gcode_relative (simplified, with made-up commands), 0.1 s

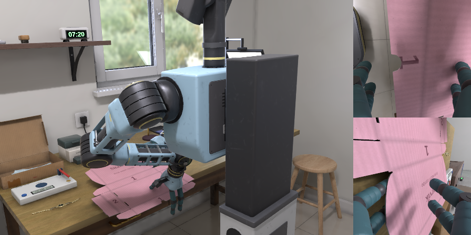R 553 -108 51, 1 82 -57, 1 57 82, 50, tips 19 -34 131, 19 33 131, -19 33 131, -19 -33 131. L 328 -34 -16, 42 -1 -91, 91 0 42, 112, tips 19 69 130, 19 -67 131, -19 -66 131, -19 69 129. Base. Camera -535 673 584, 72 -65 -25, -67 -74 -3

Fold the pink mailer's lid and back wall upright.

T1 G91 G1 X0.0 Y0.0 Z0.0 A0.0 B0.0 C0.0 S50.1
T2 G91 G1 X0.0 Y0.0 Z0.0 A0.0 B0.0 C0.0 S105.6
